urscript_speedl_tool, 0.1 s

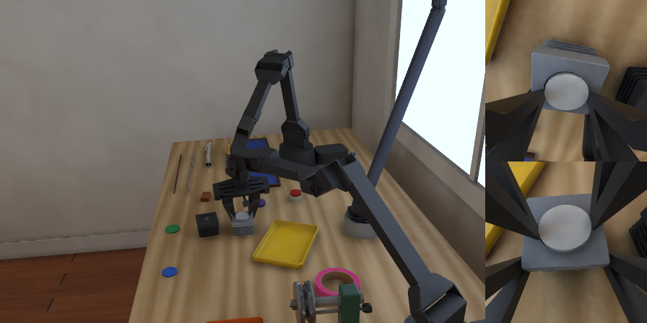R -43 659 1123, 3 79 -61, -100 1 -5, 59. L -44 629 1099, -6 95 31, -98 0 -17, 37. Camera 689, -3 40 92, 100 6 0

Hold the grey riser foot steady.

speedl(in_tool([0.000, 0.000, 0.000, 0.00, 0.00, 0.00]), a=5) # right
rq_move(44) # right
speedl(in_tool([0.000, 0.000, 0.000, 0.00, 0.00, 0.00]), a=5) # left
rq_move(120) # left
